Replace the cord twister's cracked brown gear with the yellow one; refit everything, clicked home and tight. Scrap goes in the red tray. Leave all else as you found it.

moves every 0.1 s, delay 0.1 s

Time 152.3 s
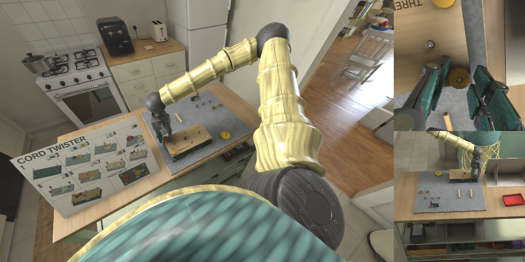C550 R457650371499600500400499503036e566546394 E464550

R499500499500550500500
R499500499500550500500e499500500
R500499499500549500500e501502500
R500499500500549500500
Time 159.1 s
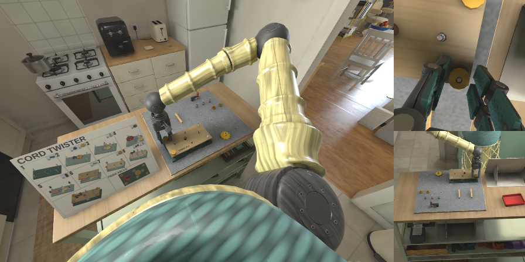C550 R457650371499600500404499472036e566546394 E464550

R500500500500549500500e500501500
R500500500500549500500
R500500499500550500500e500501500
R499499499500550500500
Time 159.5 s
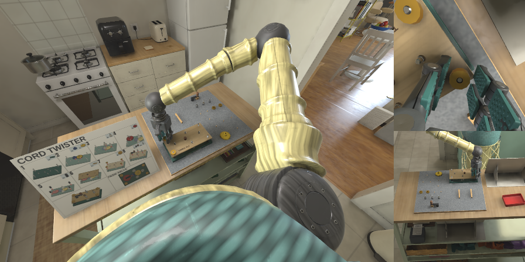C550 R457650371499600500411499545036e566546394 E464550

R499499500500550500500e500501500
R499500500500550499500
R500500499500549499500e499500500
R500499499500549500500
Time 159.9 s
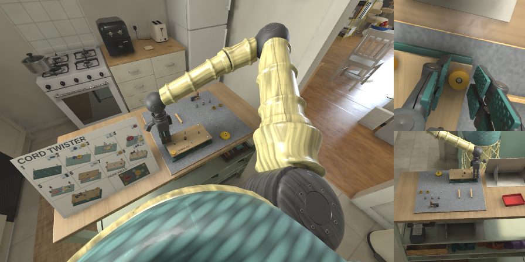C550 R457650371500600500467500594036e566546394 E464550

R500499499500549500500e501500500
R500500500500549500500
R499501500500550500500e500500500
R499500500500550500500
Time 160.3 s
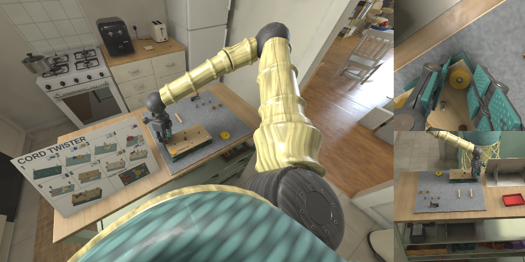C550 R457650371499600499540501591036e566546394 E464550

R500499499500549500500e501501500
R500499499500549500500
R500500500500549500500e500501500
R499500500500549499500
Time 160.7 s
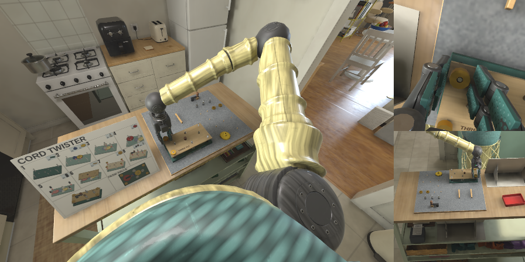C550 R457650371498600500592502539036e566546394 E464550

R500500500500550499500e499499500
R500499500501550500500
R500500499500549500500e501500500
R499500499500548500500
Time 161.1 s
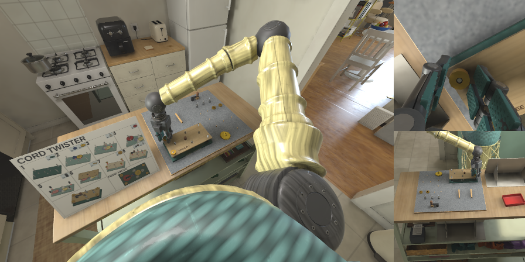C550 R457650371499600500594501465036e566545394 E464550

R500500500500533500500e500501500
R500499500500512500500
R500500499500502500500
hold
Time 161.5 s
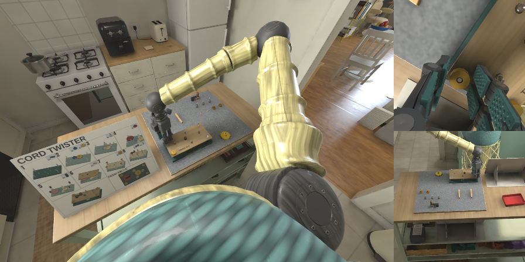C550 R457650371499600500573501432036e566545394 E464550

R500500499500500500464
R500500500
hold
hold
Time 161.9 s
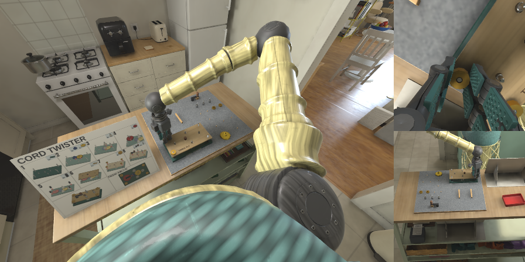C550 R457650371499600500573501432023e566545394 E464550

R500500500500498500500
R500500500500483500500
R499499500500463500500e499500500
R499499500500453500500e502503501
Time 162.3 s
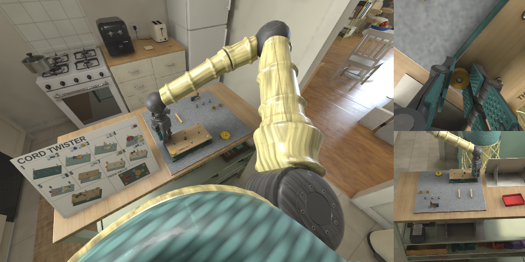C550 R457650371499600500585501447023e566545394 E464550

R499499500500451500500
R499500500500450500500e500500500
R499499500500450500500
R499499500500450500500e500501500
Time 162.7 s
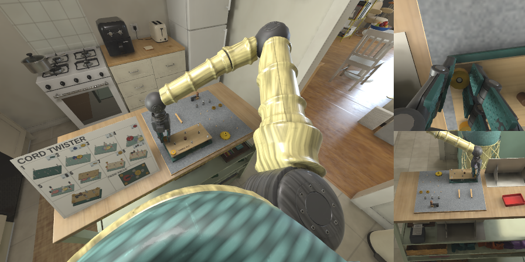C550 R457650371499600500598501519023e566545394 E464550

R499499500500451500500
R499499500500451501500e502502500
R499499499500451500500e502503501
R499499499500450500500
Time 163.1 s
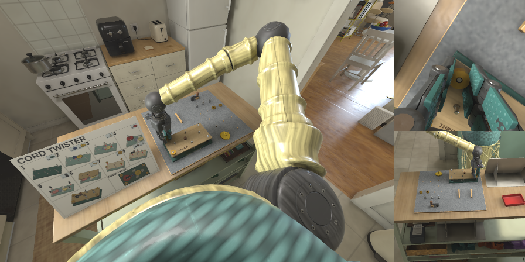C550 R457650371499600500559501581023e566545394 E464550

R499499499500450500500e500500500
R499499499500450500500
R499499499499450501500e502502500
R499500499499450500500e502503501
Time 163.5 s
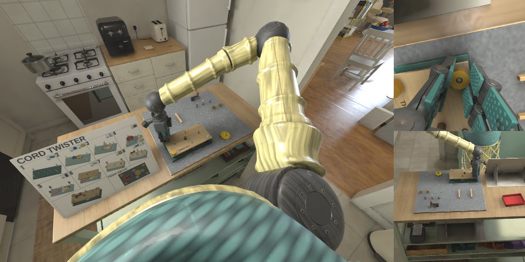C550 R457650371500600500486500599023e566545394 E464550

R499500499500450500500
R499500499500451500500e500500500
R499499499499451500500e503503501
R500499499499450500500
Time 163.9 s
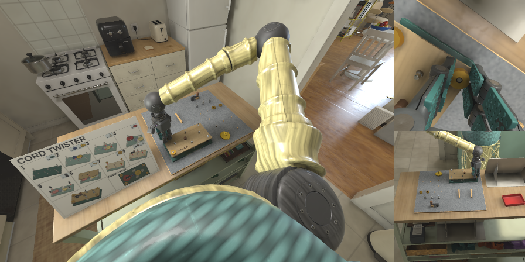C550 R457650371500600500422500563023e566546394 E464550

R500500499500450500500e500501500
R499500499500451500500
R499500499500451500500e500501500
R500500499500450500500
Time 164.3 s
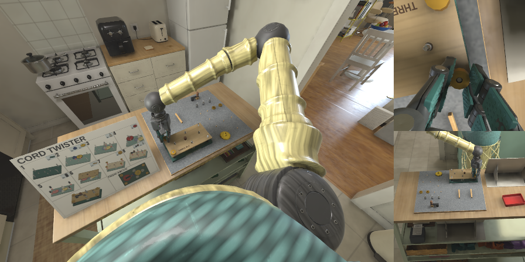C550 R457650371500600500400500492023e566546394 E464550

R500500499499450500500e501501500
R500500499500450500500e500503500
R500500499500450500500e502504501
R500500500500451500500
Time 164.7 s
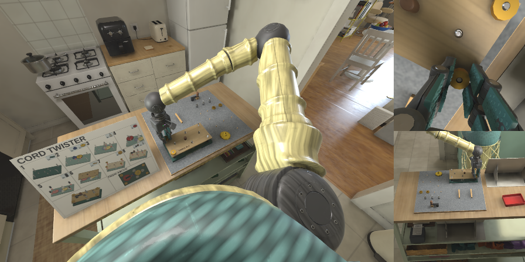C550 R457650371499600501434500425023e566546394 E464550

R499500500500457500500e500500500
R499500500500475500500
R500500500500493500513
hold
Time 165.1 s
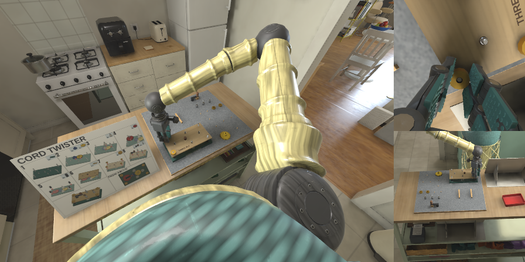C550 R457650371499600501478500402023e566547394 E464550

hold
hold
R499499499500506500500
R499499499500525500500e499500500
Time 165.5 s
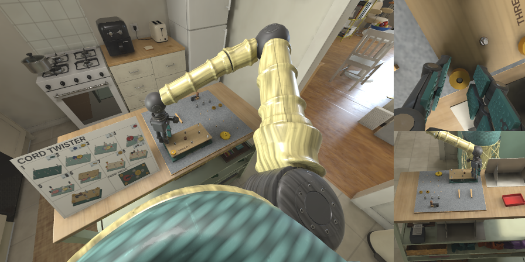C550 R457650371499600501476500403036e566547394 E464550

R500500500500542500500
R500500500500549500500e500501500
R500499499500549500500
R500500499500550500500e500501500
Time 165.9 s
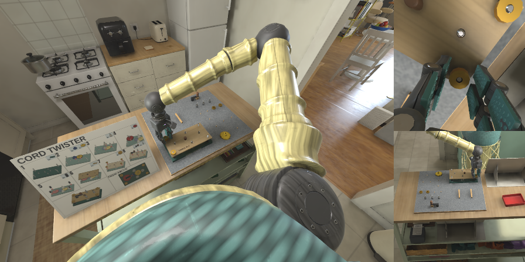C550 R457650371499600500424500435036e566546394 E464550

R499500500500550500500
R500500500500549500500e500500500
R500499499500549500500e500501500
R500500499500549500500
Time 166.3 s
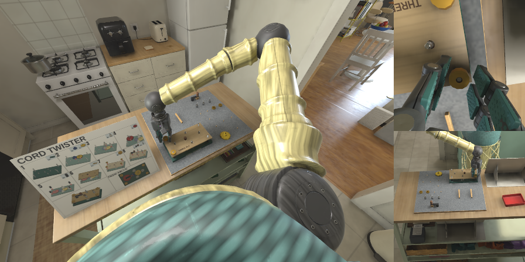C550 R457650371499600500400499505036e566546394 E464550

R500500500500550500500e500501500
R499499500500550500500
R499500500500549500500e499500500
R500500499500549500500
